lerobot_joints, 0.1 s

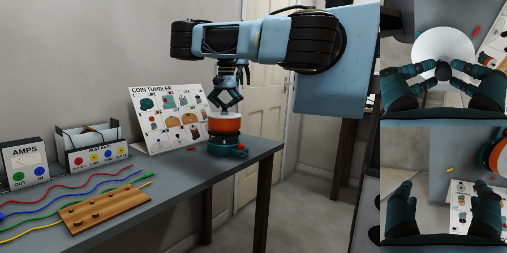R joints 109 63 -92 102 -78 103 131, 459 -297 273, 0 0 -100, 0 100 0, 112, tips 19 -66 131, 19 66 131, -19 66 131, -19 -66 131. L joints 95 7 -91 92 -85 89 89, 404 -60 180, 0 0 -100, 100 7 0, 21, tips 19 19 109, 19 -19 109, -19 -18 109, -19 19 109. Torso joints 688. Base. Camera -31 717 321, 60 -77 -23, -79 -62 -1
{"right_j1.pos": 108.6, "right_j2.pos": 62.7, "right_j3.pos": -91.7, "right_j4.pos": 102.1, "right_j5.pos": -78.5, "right_j6.pos": 102.6, "right_j7.pos": 130.5, "right_grip.pos": 100, "right_thumb_x.pos": 18.6, "right_thumb_y.pos": -65.9, "right_thumb_z.pos": 131.1, "right_index_x.pos": 18.6, "right_index_y.pos": 65.7, "right_index_z.pos": 131.2, "right_middle_x.pos": -18.6, "right_middle_y.pos": 65.7, "right_middle_z.pos": 131.2, "right_ring_x.pos": -18.6, "right_ring_y.pos": -65.7, "right_ring_z.pos": 131.2, "left_j1.pos": 95.2, "left_j2.pos": 7.2, "left_j3.pos": -90.8, "left_j4.pos": 92.1, "left_j5.pos": -85.2, "left_j6.pos": 89.4, "left_j7.pos": 88.6, "left_grip.pos": 19, "left_thumb_x.pos": 18.8, "left_thumb_y.pos": 18.6, "left_thumb_z.pos": 109.0, "left_index_x.pos": 18.6, "left_index_y.pos": -19.0, "left_index_z.pos": 108.9, "left_middle_x.pos": -18.6, "left_middle_y.pos": -18.2, "left_middle_z.pos": 108.6, "left_ring_x.pos": -18.6, "left_ring_y.pos": 18.6, "left_ring_z.pos": 109.0, "t1.pos": 687.8, "forward.pos": 0.0, "left.pos": 0.0, "turn_left.pos": 0.0}

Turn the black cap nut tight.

{"right_j1.pos": 108.6, "right_j2.pos": 62.7, "right_j3.pos": -91.7, "right_j4.pos": 102.1, "right_j5.pos": -78.5, "right_j6.pos": 102.6, "right_j7.pos": 130.6, "right_grip.pos": 100, "right_thumb_x.pos": 18.6, "right_thumb_y.pos": -65.8, "right_thumb_z.pos": 131.2, "right_index_x.pos": 18.6, "right_index_y.pos": 65.7, "right_index_z.pos": 131.2, "right_middle_x.pos": -18.6, "right_middle_y.pos": 65.7, "right_middle_z.pos": 131.2, "right_ring_x.pos": -18.6, "right_ring_y.pos": -65.7, "right_ring_z.pos": 131.2, "left_j1.pos": 96.0, "left_j2.pos": 7.4, "left_j3.pos": -91.5, "left_j4.pos": 92.3, "left_j5.pos": -84.2, "left_j6.pos": 88.5, "left_j7.pos": 126.0, "left_grip.pos": 19, "left_thumb_x.pos": 18.8, "left_thumb_y.pos": 18.5, "left_thumb_z.pos": 108.9, "left_index_x.pos": 18.6, "left_index_y.pos": -19.6, "left_index_z.pos": 108.8, "left_middle_x.pos": -18.6, "left_middle_y.pos": -18.4, "left_middle_z.pos": 108.6, "left_ring_x.pos": -18.6, "left_ring_y.pos": 18.7, "left_ring_z.pos": 108.9, "t1.pos": 687.7, "forward.pos": 0.1, "left.pos": 0.1, "turn_left.pos": 0.0}
